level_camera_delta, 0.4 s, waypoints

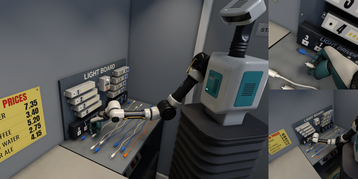R -209 686 913, -11 97 -24, -89 1 45, 12, tips 16 27 125, 15 65 125, 6 44 74, -10 40 66, -21 39 59. Base. Camera 701, 2 38 93, 100 -6 0

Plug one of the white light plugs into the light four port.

R501505500500500500496t499505500i500496500m500500500r500500500l500500500 B500500500
